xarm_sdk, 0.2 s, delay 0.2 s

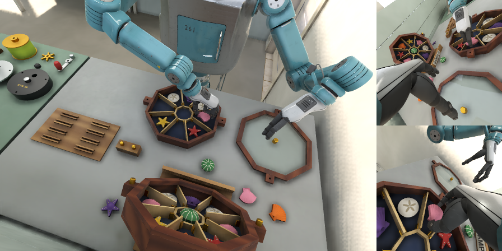R 443 105 48, 0 0 -100, 1 100 0, 29, tips 16 17 124, 15 76 125, 6 45 64. L 480 354 132, 0 0 -100, -71 71 0, 96, tips 15 12 123, 21 -106 124, 4 -106 125. Base. Camera 886 115 629, -54 -8 -84, -26 96 7
right.set_servo_cartesian([443.0, 105.0, 48.4, 179.8, 0.0, 179.4])
right.set_gripper_position(257)
right.move_thumb(15.5, 16.6, 124.0)
right.move_index(15.2, 76.5, 125.3)
right.move_middle(6.1, 44.9, 64.3)
left.set_servo_cartesian([480.3, 353.7, 132.1, -180.0, 0.1, -134.9])
left.set_gripper_position(850)
left.move_thumb(15.2, 12.0, 123.1)
left.move_index(21.2, -105.7, 124.2)
left.move_middle(4.1, -106.2, 125.3)
base.move(0.0, 0.0, 0.0)

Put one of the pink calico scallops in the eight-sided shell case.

right.set_servo_cartesian([443.2, 103.9, 23.4, 179.9, 0.0, 179.6])
right.set_gripper_position(120)
right.move_thumb(15.8, 22.6, 123.4)
right.move_index(15.9, 69.2, 124.4)
right.move_middle(6.1, 44.4, 64.9)
left.set_servo_cartesian([480.4, 353.7, 132.2, -180.0, 0.1, -134.9])
